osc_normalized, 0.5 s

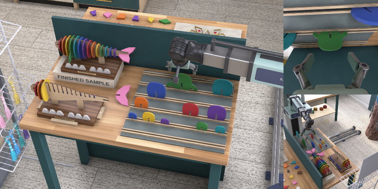R 641 -172 119, 0 -46 -89, 100 0 0, 95. Base. Camera 412 1236 1384, 20 -68 -70, -97 -25 -4

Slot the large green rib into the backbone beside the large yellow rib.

[0.000, -0.001, -0.247, 0.000, 0.000, 0.000, -0.98, 0.000, 0.000, 0.000]
